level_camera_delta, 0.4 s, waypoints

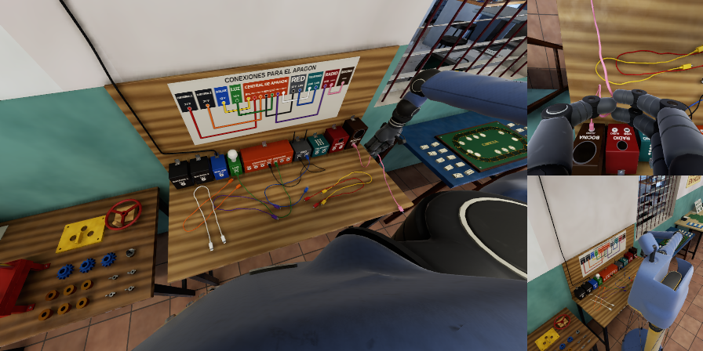R 574 678 633, 0 100 0, -97 0 -25, 0, tips 0 -10 159, 15 6 160, -15 5 160. Base. Head -20 54. Camera 884, 0 81 58, 100 1 0

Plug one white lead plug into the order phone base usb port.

R360583497500507500500t500507496i500495497m500495497 B500500500
